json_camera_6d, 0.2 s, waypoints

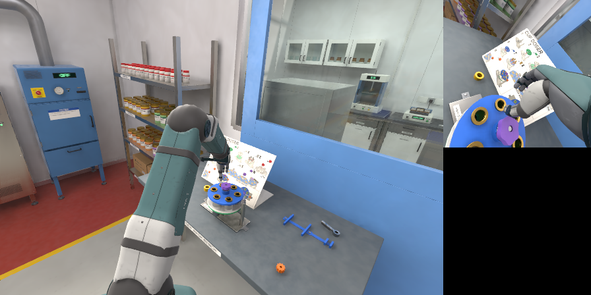R 6 132 1032, 0 87 50, 24 -48 84, 49, tips 16 18 124, 21 80 125, 4 84 125. Base. Camera 729, 5 -91 -40
{"arm": {"position": [0.006, 0.132, 1.032], "rotation": [-0.971, -0.120, 0.208, 0.240, -0.481, 0.843], "gripper": 0.049, "thumb": [0.016, 0.018, 0.124], "index": [0.021, 0.080, 0.125], "middle": [0.004, 0.084, 0.125]}, "base": [0.000, 0.000, 0.000]}

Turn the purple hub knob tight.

{"arm": {"position": [0.010, 0.140, 1.017], "rotation": [-0.988, 0.015, 0.152, 0.127, -0.473, 0.872], "gripper": 0.063, "thumb": [0.015, 0.008, 0.124], "index": [0.021, 0.086, 0.125], "middle": [0.004, 0.085, 0.125]}, "base": [0.000, 0.000, 0.000]}
